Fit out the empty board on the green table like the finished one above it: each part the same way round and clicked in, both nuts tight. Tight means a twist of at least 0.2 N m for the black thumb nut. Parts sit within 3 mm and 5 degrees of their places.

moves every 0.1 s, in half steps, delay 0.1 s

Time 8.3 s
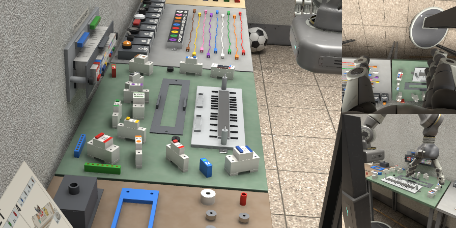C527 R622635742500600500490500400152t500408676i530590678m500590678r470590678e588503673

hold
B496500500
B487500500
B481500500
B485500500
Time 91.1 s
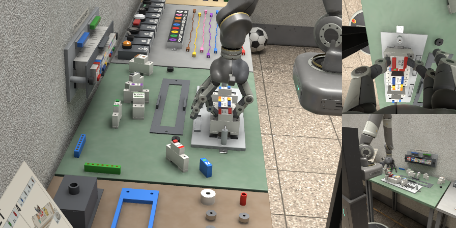C527 R544678621500600499400500508037t500468675i530595677m500528677r470594676e589523640

R500504502500502502500
R500508506
R502510504
R500510502
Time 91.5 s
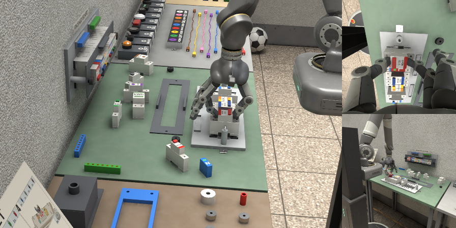C527 R544680622499600499400499509037t500468675i530595677m500528677r470594676e588523640

R500514500
R500520500
R498528500
R498532500
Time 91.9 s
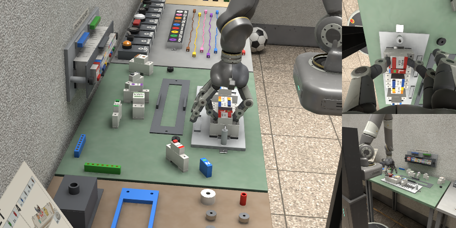C527 R544682621499600499400499509036t500468674i530595677m500528676r470594676e584525640

R500528500
hold
hold
R500510500
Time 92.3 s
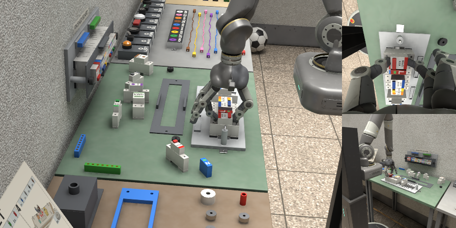C527 R545683622499600500400499509036t500469674i530595677m500529675r470594676e584525640

R500496500
R502494500
hold
hold
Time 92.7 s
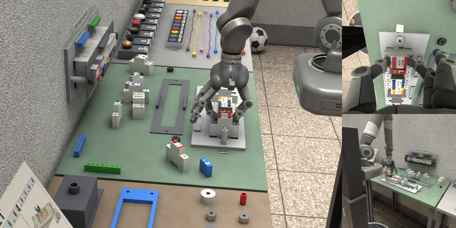C527 R545682622499600499400499509037t500469675i530595677m500529676r470594676e585524640

R500498500t500524492m500463485
Rt500508498m500487497
Rt500499500m500501500
Rt500498500m500502500
Rt500497500m500502500
Rt500497500m500503500
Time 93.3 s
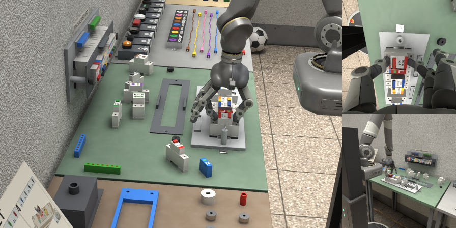C527 R545682622499600499400499509042t500466675i530595677m500531677r470594676e585524640

Rt500497500
Ri500504498r500504498
Rt500498500i500516491m500502500r500516491
Rt500498500i500521487m500502500r500520489
R500496500i500520487m500502501r500520488
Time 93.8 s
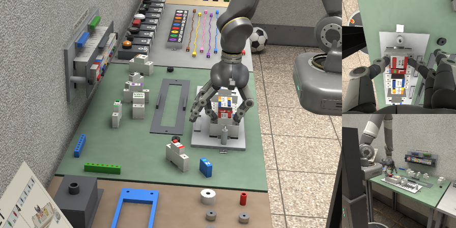C527 R545682622499600499400499509048t500463675i530605672m500535677r470604672e585524640

R500482500t500498501i500514489m500502501r500515489
R496464498500502500500t500503501i500510492m500497501r500511491
R475448485500508500500t500511500m500489500
R449442469500516500500t500508498i500503497m500488497r500501499
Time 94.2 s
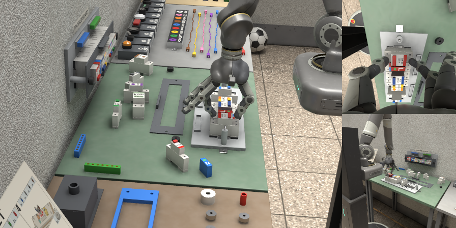C527 R544676621498600500401499511048t500463676i530621660m500535678r470623658e592521638

R422460454500530498500t500502500i500502498m500497500r500501499
R405482445498542496500t500504500m500497500
R397500443498550496500t500511498i500498502m500484496r500498501e411536510
R397506441498558498500t500502501i500501499m500498501r500500499
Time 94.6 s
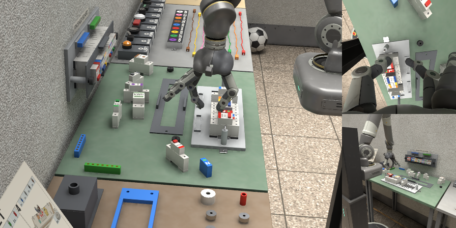C527 R529669612500600500405500531035t500469675i530624658m500527678r470624657e586523637

R399510439498562498500t500506499i500499501m500492498r500499500
R397512439498562498500t500498501i500501499m500507502r500502498
R397514441496564500500i500503497r500501500
R399514443496566500500i500503497m500506502r500501500
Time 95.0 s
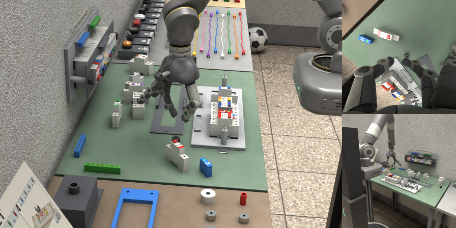C527 R502671597503600498434504575023t500475675i530622659m500521677r470624657e562536632

R401512441496564500500r500501500
R399514441496562502500i500503497e440554463
R399518443498556502500e442558461
R401522443498552502500e444564455
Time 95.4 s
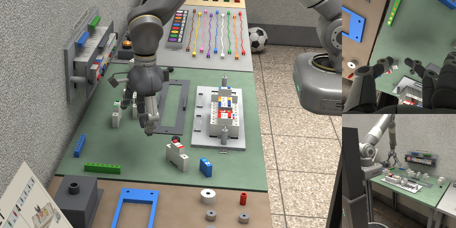C527 R480674584502600494478506597028t500473676i530622659m500525678r470624657e548549623

R405534443496544504500
R414546450496534504500
R438550467498520504500
R465546482500508504500
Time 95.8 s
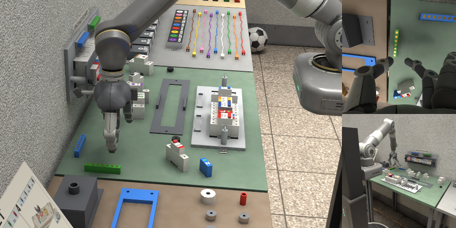C527 R462681573500600492507508599029t500473676i530622659m500525678r470624658e538562615

R484534493
R496520498
R500508502
hold
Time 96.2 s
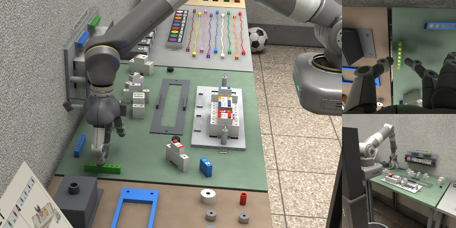C527 R457689570499600492510508599029t500473676i530622659m500525678r470624658e534570612

hold
hold
R500512500
R500524500498500498500
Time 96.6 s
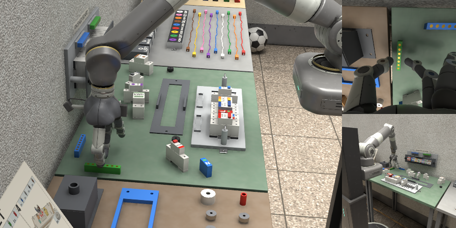C527 R457689570498600492510508599029t500473676i530622659m500525678r470624658e535569612

R500526500
R500522500t500503500i500503497m500496500r500501499
R500512500t500504500m500495500
R500504500t500504500m500495500
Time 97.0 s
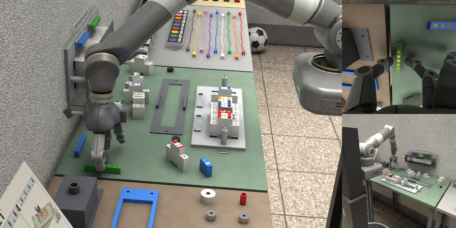C527 R457695570499600491510509599028t500474676i530622659m500524678r470624658e533573612

Rt500503499i500503497m500495498
Rt500511496i500499500m500482493r500498501
Rt500504500i500503497m500496500r500502498
Rt500499501m500504502
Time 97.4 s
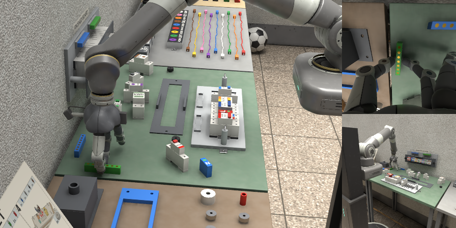C527 R457695570499600491510509599013t500479674i530620661m500515676r470622660e533573612

Rt500508497i500505496m500488495r500503497
Rt500520491i500500499m500469483r500499501
R500502500t500528485i500495504m500459474r500494504
R500500500t500527486i500492506m500461476r500493505
